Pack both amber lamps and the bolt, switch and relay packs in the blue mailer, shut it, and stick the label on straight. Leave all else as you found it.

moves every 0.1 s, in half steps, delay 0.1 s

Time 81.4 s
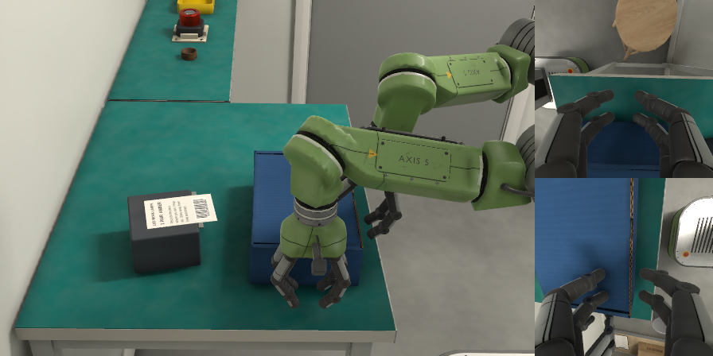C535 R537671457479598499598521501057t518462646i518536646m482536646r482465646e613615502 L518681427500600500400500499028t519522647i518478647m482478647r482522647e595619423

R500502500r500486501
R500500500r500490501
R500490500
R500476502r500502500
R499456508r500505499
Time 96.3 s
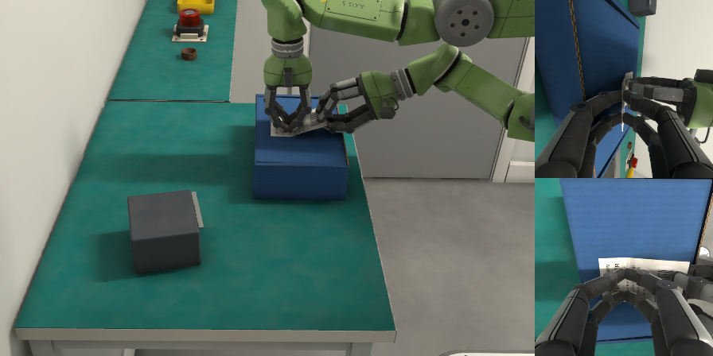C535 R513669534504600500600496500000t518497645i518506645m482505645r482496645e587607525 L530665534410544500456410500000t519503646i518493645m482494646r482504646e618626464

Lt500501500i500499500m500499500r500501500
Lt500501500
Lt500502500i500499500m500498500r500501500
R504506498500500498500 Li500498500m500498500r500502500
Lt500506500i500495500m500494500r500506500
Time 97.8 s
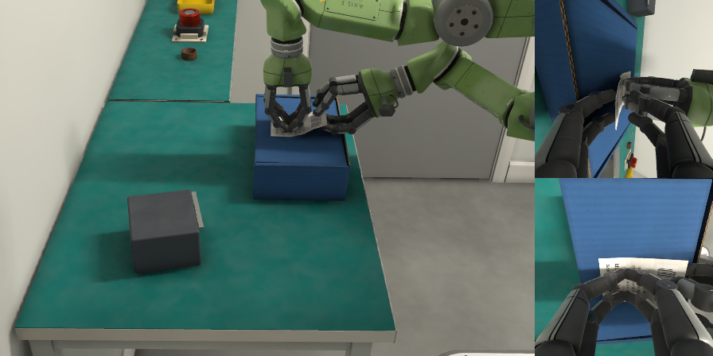C535 R513669534505600500600495500000t518497645i518506645m482505645r482496645e586607525 L530664534410544500456410500018t519515647i518481646m482481646r482515646e618626464

L512500499i500495501m500500501
L516500500i500496501m500501500
L518500500i500497501m500503499
L520498500m500504498
Rm500461472 L520498500i500497501m500504498
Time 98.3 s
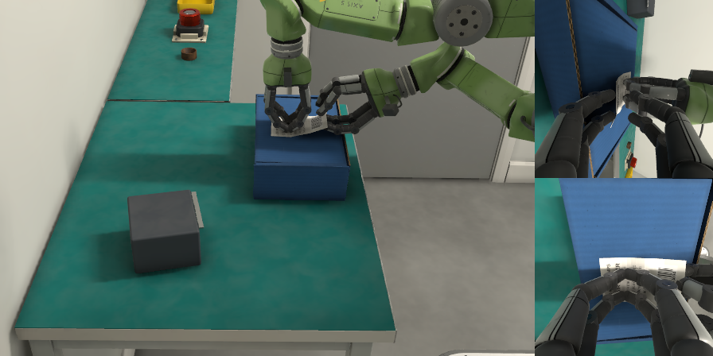C535 R513669534505600500600495500000t518497645i518506645m482505645r482496645e586607525 L532663534410543500457410500018t519515647i518480647m482480648r482515646e619627463

R504506500 L520496500i500498501m500505497
L522496501
L522494503m500505497
L524492503i500499500m500505497
L522492501i500501499m500505497
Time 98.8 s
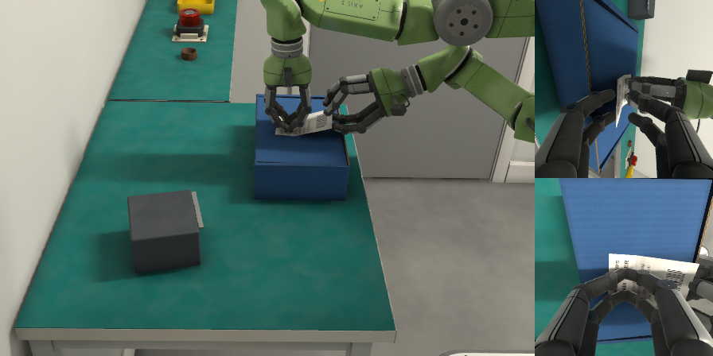C535 R513669534505600500600495500000t518497645i518507645m482505646r482496645e586607525 L535663534410543500457410500019t519515647i518480648m482482647r482515646e621627463

Li500504499
L506496499i500505499m500502500
Lm500500501
Li500503500m500499502
hold
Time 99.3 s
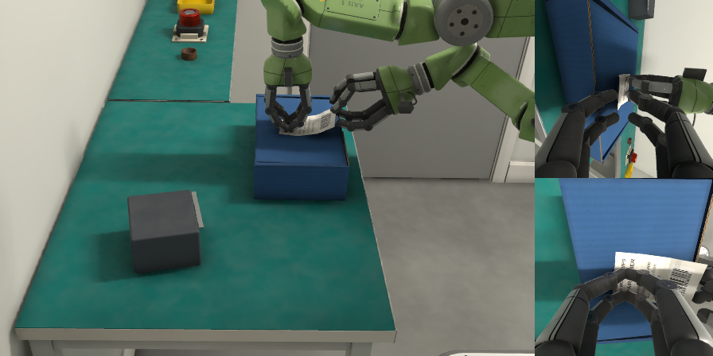C535 R513669534505600500600495500000t518497645i518506645m482505646r482496645e586607525 L538662534410543500457410500015t519515647i518483647m482486645r482515646e622628462

hold
hold
L500500500
hold
L500500498
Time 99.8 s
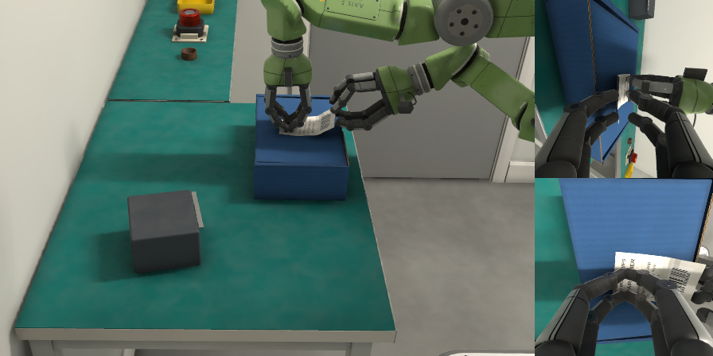C535 R513669534505600500600495500000t518497645i518506645m482505646r482496645e586607525 L538662534410544500456410500014t519515647i518485647m482485647r482515646e622627462

hold
hold
L500498498504502498500
L500500496508504497500
L498502496512504497500
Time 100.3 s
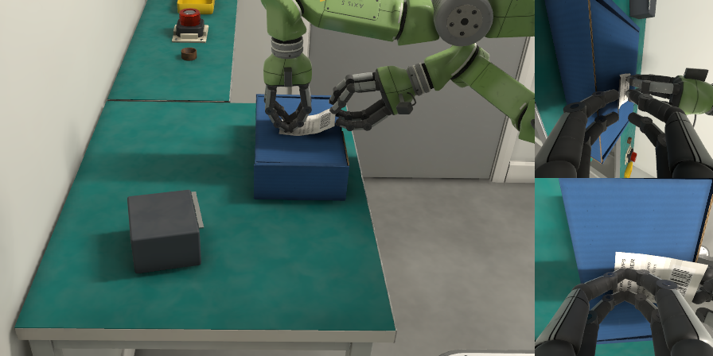C535 R513669534505600500600495500000t518497645i518507645m482505646r482496645e586607525 L538662534410544502456410499014t519515647i518485647m482485647r482515646e622628461

L498500496513504495500
L498500496513506495500
L498500496515508496500
L498502496512510497500
L498500496512514499500
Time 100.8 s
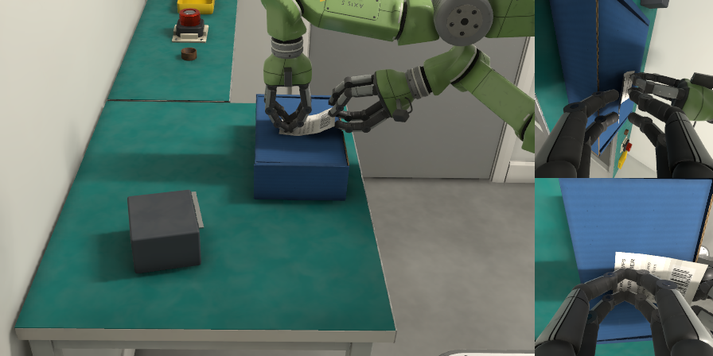C535 R513669534505600500600495500000t518497645i518506645m482505646r482496645e586607525 L537663533413547513452413491014t519515647i518485647m482485647r482515646e623630456

L498502496512518499500
L496502496512520499500
L496502496512518499500
L496502496512518499500
L496502496510518499500
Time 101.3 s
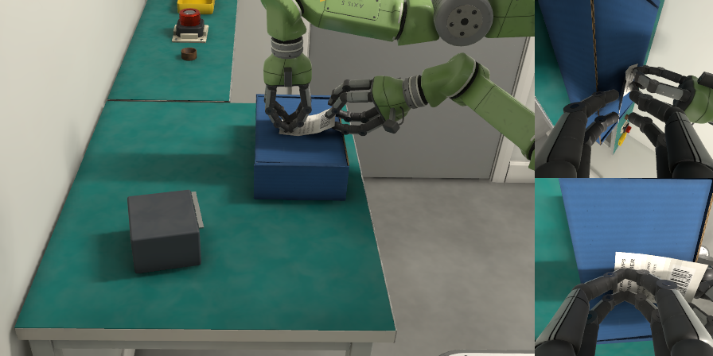C535 R513669534505600500600495500000t518497645i518506645m482505646r482496645e586607525 L536663533417545531449414489014t519515647i518485647m482485647r482515646e624634446

L498502496510516499500
L498502498508512501500
L498502498506510501500i500498500
hold
Li500497500
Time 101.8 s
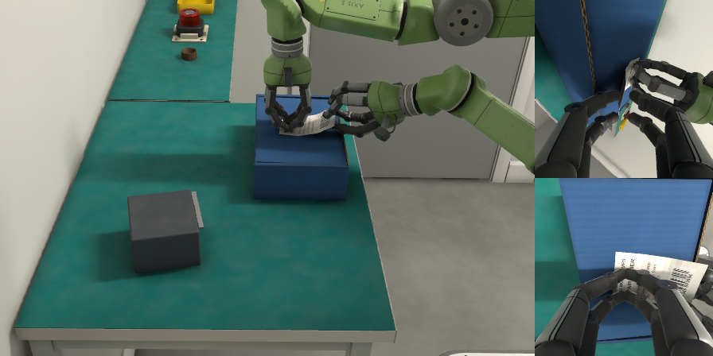C535 R513669534505600500600495500000t518497645i518506645m482505646r482496645e586607525 L536663533421543544447416489012t519515647i518487646m482485647r482515646e625635440

L500502498
Li500496501
Lt500497500i500499501m500503500r500498500
L498500500494508501500t500495500i500502501m500505500r500496500
L498500500486514502500t500495500i500503501m500505500
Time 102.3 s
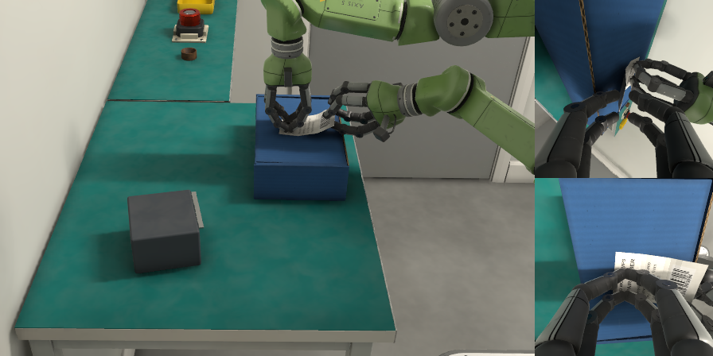C535 R513669534505600500600495500000t518497645i518506645m482505646r482496645e586607525 L536663533422543545448415490010t519513647i518487646m482486647r482514646e626635440

L498496502481516504500t500495500i500504500m500505500r500496500
L498494502483512504500t500495500i500505500m500506500r500496500
L500496502490508501500t500495500i500505500m500506500r500496500
Li500505500r500496500
L502498500500500500500t500499499i500501499m500501499r500498500
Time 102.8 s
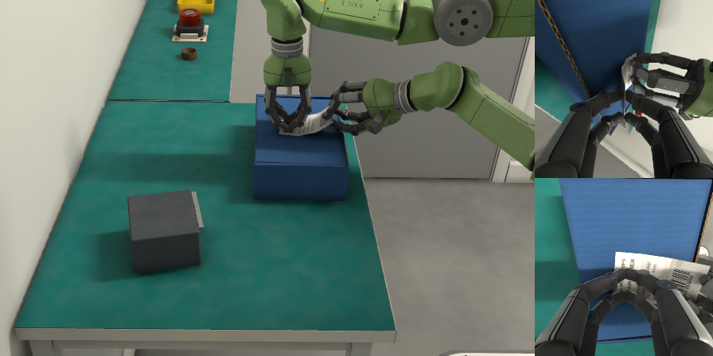C535 R513669534505600500600495500000t518497645i518506645m482505646r482496645e586607525 L535663534426548547449414507000t519506647i518492647m482494647r482508647e624634440

Lt500489495i500516492m500516492r500485493
L500498500t500479487i500529481m500530480r500472482
Lt500472481i500538472m500538471r500464473
Lt500478487i500531480m500529481r500474484
Lt500481489i500527484m500526484r500477486
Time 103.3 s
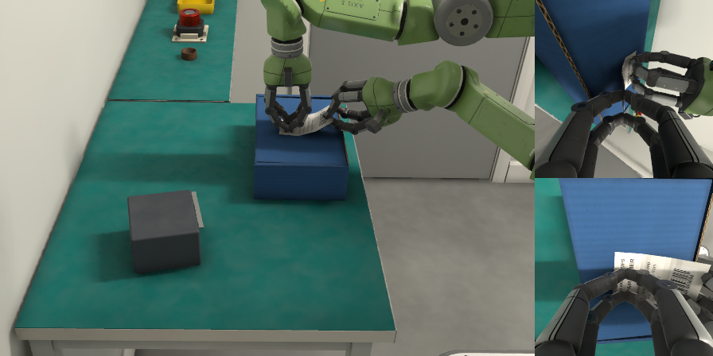C535 R513669534505600500600495500000t518497645i518506645m482505646r482496645e586607525 L535663534426548548449414507000t519504646i518494646m482497645r482504644e624634440

hold
hold
hold
R500484504
R495460509
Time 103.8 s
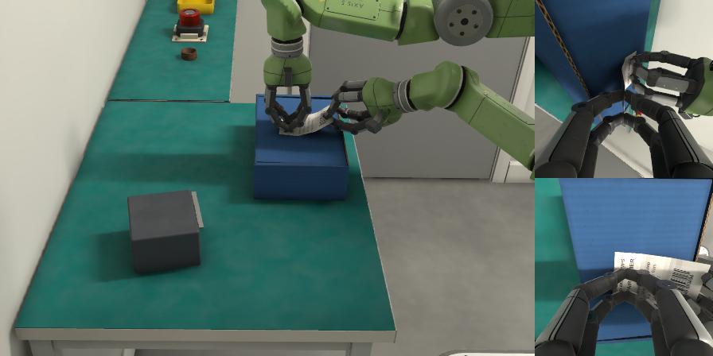C535 R513669534505600500600495500000t518497645i518506645m482505646r482496645e586607525 L535663534426548548449414507000t519504646i518494646m482497645r482504644e624634440

R485442522 Lt500480488i500528482m500528482r500475484
R484444530 Lt500481489i500527484m500526483r500476486
R487454527
R494472517 Lr500477486
R499486508
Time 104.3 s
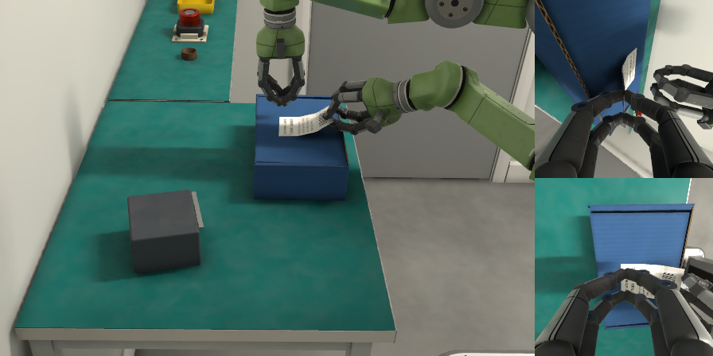C535 R509656540505600500600495500000t518497645i518506645m482505646r482496646e582600528 L535663534426548547449414507000t519504646i518494646m482496646r482504644e624634440

hold
Rt500519488i500470481m500468479r500531479
Rt500512493i500479488m500477487r500522487
Rt500505497i500489495m500487494r500513494
Rt500499500i500498500m500496499r500503499
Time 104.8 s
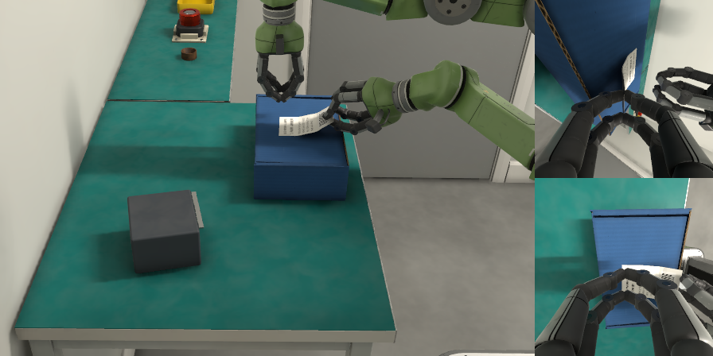C535 R509656541505600500600495500000t518496645i518506645m482505646r482495646e582599528 L535663534426548547449414507000t519504646i518494646m482496646r482503644e624634440

R499494512t500499499i500499499m500497498 L498490498500500504500
R492484535t500500499i500499499r500503498 L492476497501498512500
R488474553 L486468498500496518500
R487474557 L482470500501496524500
R490478549m500496498 L478480501501496528500
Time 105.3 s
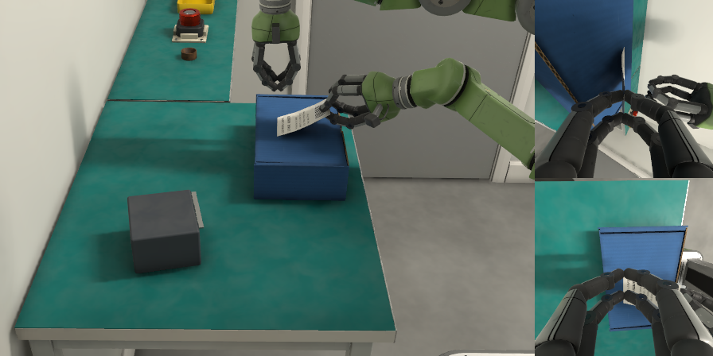C535 R507652549506600500600494500000t518494645i518507646m482506646r482494646e579596532 L532658534421540546457410506000t519504646i518494646m482496646r482503644e624634441

R494484534i500498499 L476494499501498530500t499480488i500528482m500530481r500476485
R498488518t500498502i500500502m500502501r500498501 L476500499501498530500
L480506498501498526500t500479487i501530481m500531479r500475484
Rt500500501i500499501 L486506498502498520500
Rt500502498i500494497m500495497r500504497 L490504497500500514500
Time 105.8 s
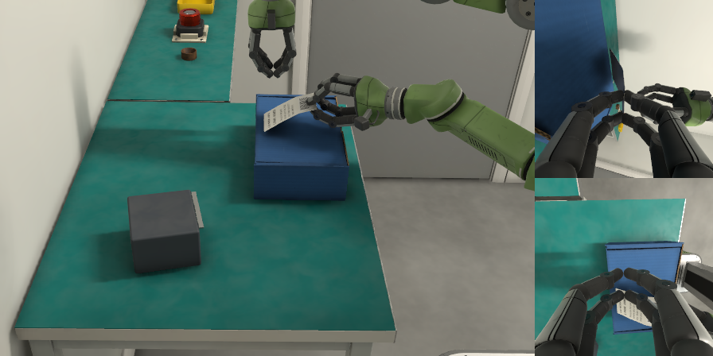C535 R505649556505600500600495500000t518492647i518508647m482508647r482492647e576592536 L526657535412519544481402505000t519504646i518494646m482495647r482503644e623637442

Rt500514492i500479487m500479488r500521488 L496500498501500508500
Rt500523486i500467477m500467477r500533477 L500498498500500504500
Rt500517490i500475484m500475484r500525484 L502498498500500502500
Rt500509495i500485492m500485492r500515492
Rt500502499i500495498m500495498r500504498
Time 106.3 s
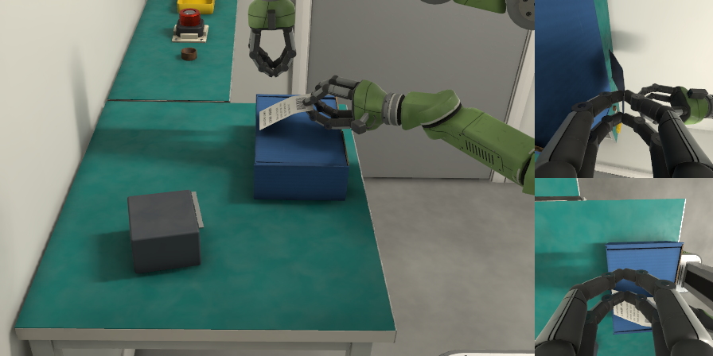C535 R505649556505600500600495500000t518495645i518505645m482505645r482495644e576592536 L525657535411514544487401505000t519504646i518494646m482494647r482503644e623638443

Rt500498500i500501500m500501500r500499500
Rt500498500r500499500
R502498496 L502496498
Rt500504497i500493496m500493496r500507496
Rt500515492i500479487m500478487r500521487
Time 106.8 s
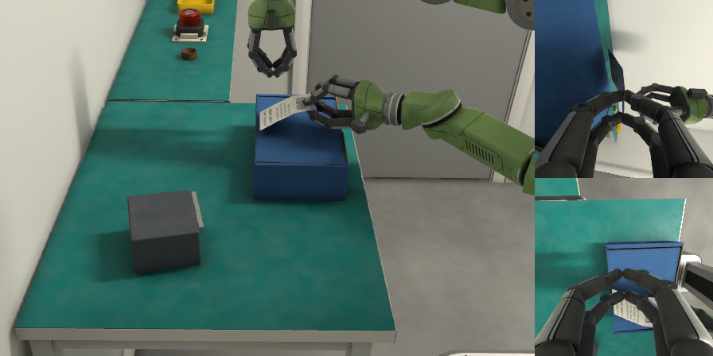C535 R505650556505600500600495500000t518491645i518506645m482507645r482493645e576592536 L525657535411514544487401505000t519504646i518494646m482494647r482503644e623638443

Rt500524485i500468476m500467476r500532476
R502498498t500518489i500475483m500475483r500525483
Rt500510494i500484491m500484491r500516491
Rt500503498i500494497m500494497r500506497
Rt500496501i500503502m500503501r500497502
Ri500504502m500503501r500497501
hold
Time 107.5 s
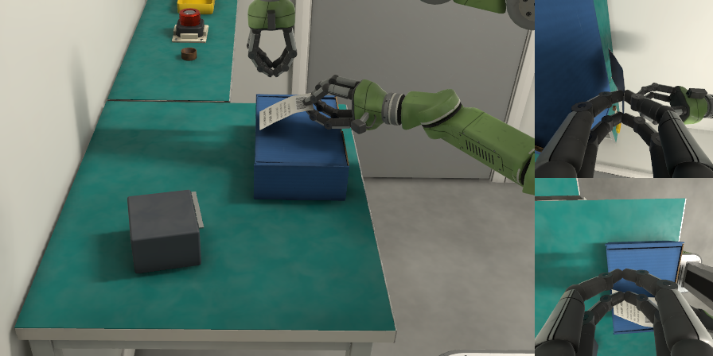C535 R505650556505600500600495500000t518491644i518506644m482507644r482493644e576592536 L525657535411514544487401505000t519504646i518494646m482494647r482503644e623638443

Rt500505498i500493497m500492497r500508497
Rt500517492i500477486m500477487r500523487
Rt500525485i500466475m500467476r500533476
Rt500520489i500472481m500472481r500528481
Rt500512493i500481488m500481488r500519488
Rt500505497i500490495m500490495r500509495
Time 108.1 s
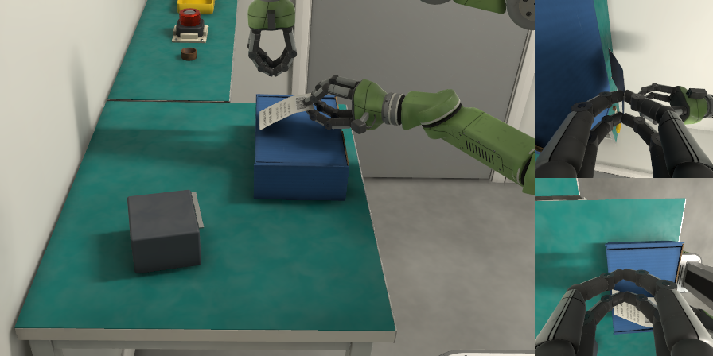C535 R505650556505600500600495500000t518494643i518504644m482505643r482495643e576592536 L525657535411514544487401505000t519504646i518494646m482494647r482503644e623638443

Rt500498500i500499500m500501500r500500501
Rt500496501i500503502m500504502r500496502
hold
hold
Rt500511495i500485492m500484492r500515492
Rt500522488i500471480m500470480r500530481
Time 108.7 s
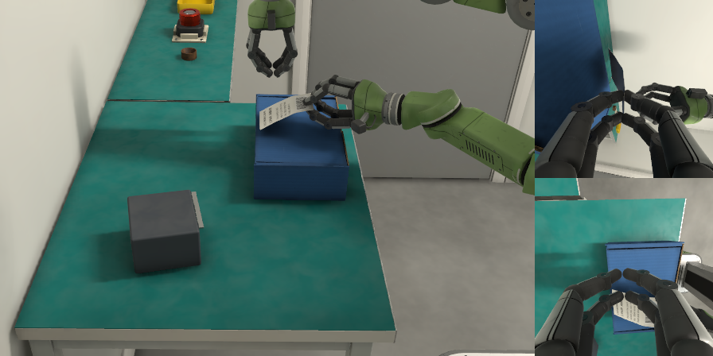C535 R505650556505600500600495500000t518490644i518506645m482508645r482492644e576592536 L525657535411514544487401505000t519504646i518494646m482494647r482503644e623638443

Rt500524486i500468476m500467476r500532477
Rt500516491i500477484m500477485r500523485
Rt500508495i500486491m500486492r500514492
Rt500501499i500495498m500495498r500504498
Rt500495502i500504502m500504502r500496502
hold
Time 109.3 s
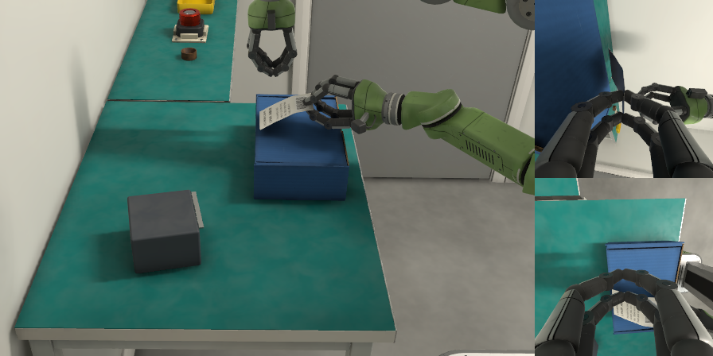C535 R505650556505600500600495500000t518492643i518505644m482506643r482494643e576592536 L525657535411514544487401505000t519504646i518494646m482494647r482503644e623638443

hold
Rt500501500i500500501m500499500r500500501
Rt500511495i500486493m500486493r500514493
Rt500521489i500472482m500472483r500528483
Rt500524485i500467475m500467476r500533476
Rt500517490i500474482m500474483r500526483
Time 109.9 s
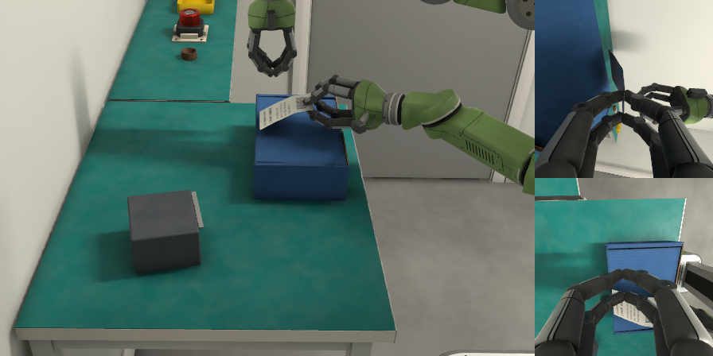C535 R505650556505600500600495500000t518494643i518504644m482505643r482495643e576592536 L525657535411514544487401505000t519504646i518494646m482494647r482503644e623638443

Rt500510494i500483490m500483490r500517490
Rt500503499i500493497m500493497r500507497
Rt500496501i500503501m500503501r500497501
Rt500496501i500503501m500503501r500497501 Lt499479487i501530481
Ri500503501r500498501 Li501530481
Rt500508496i500488494m500489494r500511494 Li501530481
Rt500520490i500473483m500474484r500526483 Li501530481
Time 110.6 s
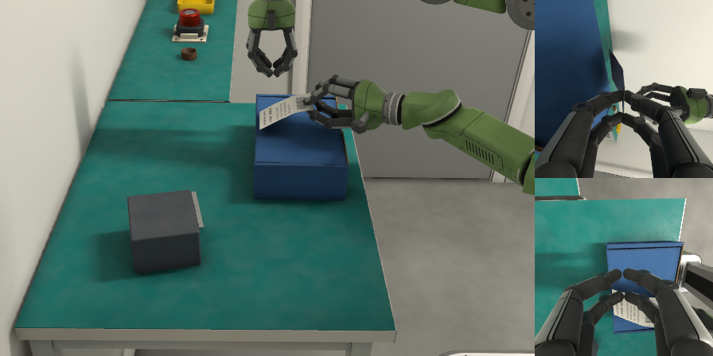C535 R505650556505600500600495500001t518490644i518507645m482508644r482492644e576592536 L525657535411514544487401505000t518504646i518494646m482494647r482503644e623638443

Rt500524486i500468476m500468477r500532476 Li501530481
Rt500517490i500475483m500476484r500525484
Rt500510495i500484491m500485492r500516492
Rt500503499i500493497m500495498r500506498
Rt500496501i500504502m500505502r500496502
Rt500495501m500505502
hold
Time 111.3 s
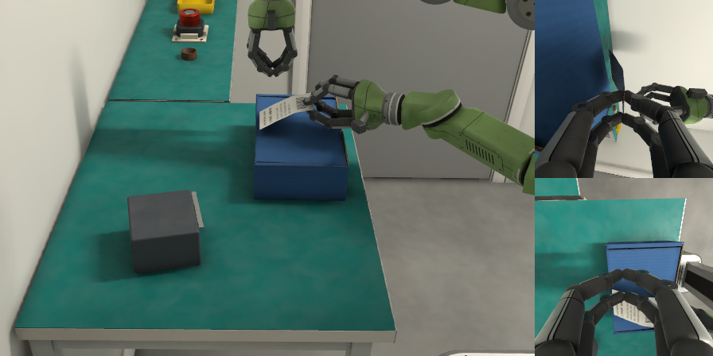C535 R505650556505600500600495500000t518490644i518507645m482508644r482492644e576592536 L525657535411514544487401505000t518504646i518494646m482494647r482503644e623638443

Rt500508497i500488494m500488495r500512495
Rt500520490i500473483m500473484r500527484
Rt500524486i500468476m500467477r500533477
Ri500470478m500470478r500530478
Rt500516489i500476483m500476483r500524483
Rt500510494i500485491m500484491r500515491
Rt500503498i500494497m500494497r500506497
Rt500496502i500504502m500503502r500496502
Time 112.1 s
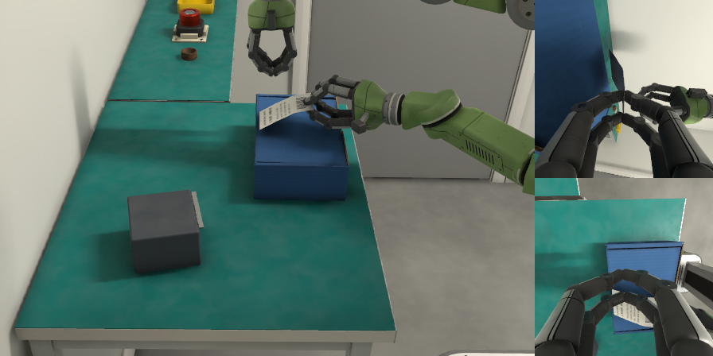C535 R505650556505600500600495500000t518493642i518504643m482505642r482495642e576592536 L525657535411514544487401505000t518504646i518494646m482494647r482503644e623638443

Rt500495501i500505502m500504502r500496502
Rt500496501
Rt500507497i500491495m500490495r500510495
Rt500519491i500475485m500474485r500526485
Rt500525485i500467476m500467476r500533476
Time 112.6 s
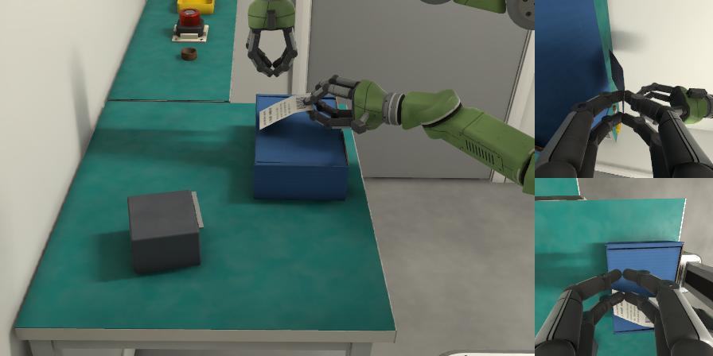C535 R505650556505600500600495500000t518492643i518504643m482506643r482494643e576592536 L525657535411514544487401505000t518504646i518494646m482494647r482503644e623638443

Rt500518490i500475484m500475483r500526483
Rt500511494i500484491m500484490r500517490
Rt500503498i500493497m500493497r500507497
Rt500497502i500503503m500503502r500497502
Rt500496502i500504503m500504502r500496502
Rt500497501
Rt500507497i500490495m500490495r500510495
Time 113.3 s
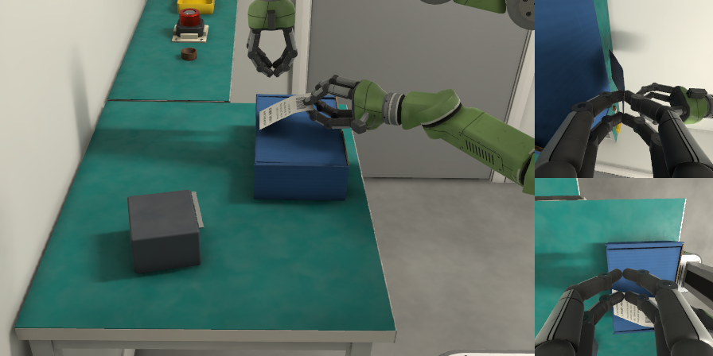C535 R505650556505600500600495500001t518490644i518507645m482508644r482492644e576592536 L525657535411514544487401505000t518504646i518494646m482494647r482503644e623638443

Rt500519490i500474483m500474484r500526484
Rt500524485i500467475m500467476r500533476
Rt500518489i500475482m500474483r500526483
Rt500510494i500484490m500483491r500517491
R500502480t500503498i500493497m500493497r500507497 L504502498501500494500
R500510450t500496502i500503502m500503502r500497502 L506510497500500484500
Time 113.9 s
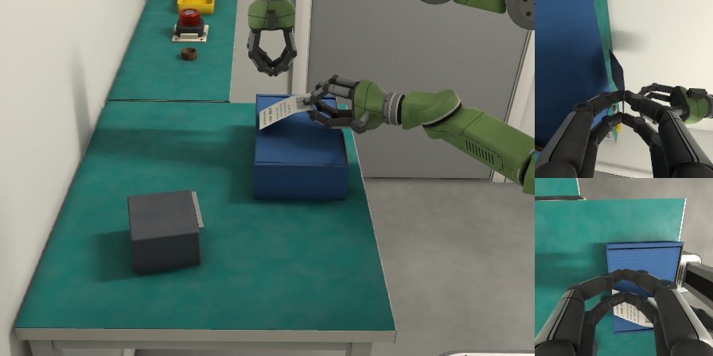C535 R505650556505600500600495500000t518494643i518504643m482505642r482495642e576592536 L525657535411514544487401505000t518504646i518494646m482494647r482503644e623638443

R499520425t500496502i500505502m500504502r500496502 L508516497499502476500
R498528415t500497501 L510518497499502472500
R499538423t500504498i500495497m500494497r500506497 L510518497501502474500
R498548445t500516492i500478487m500478487r500522487 L510518497501502476500
R502550468t500525485i500466476m500466476r500534476 L508514499498502480500
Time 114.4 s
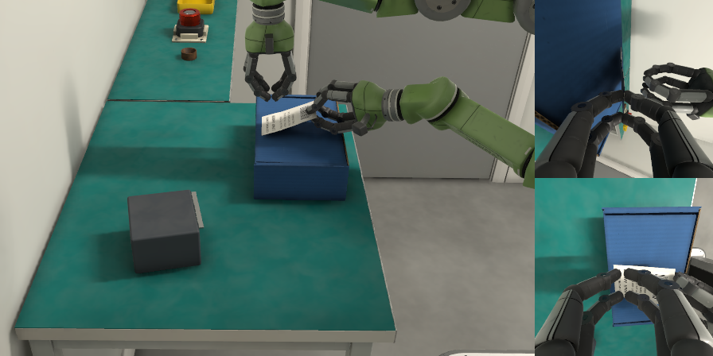C535 R504656539505600500600495500001t518490644i518507645m482508644r482492644e577597528 L527662534417532545467406505000t518504646i518494646m482494647r482503644e622636443

R502538482t500520489i500472481m500471481r500529481 L506506501500500486500
R503522492t500513494i500481489m500480489r500520489 L504504500
R502508496t500506497i500490495m500489495r500511495 L504502498500500498500
Rt500499500i500499500m500499500r500501500
Rt500496501i500504502m500503502r500497502
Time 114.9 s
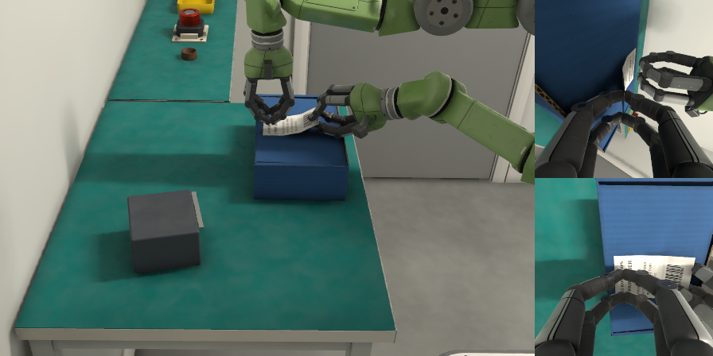C535 R504665534506600500600494500000t518493643i518504643m482505643r482495643e577602526 L528665535421541545457410505000t518504646i518494646m482494647r482503644e622634443

Rm500503501r500497501
hold
Rt500500501i500500501m500499500r500501500
Rt500504500i500495499m500495499r500505499
Rt500515494i500479489m500479490r500521490
Rt500524487i500468478m500468479r500532479
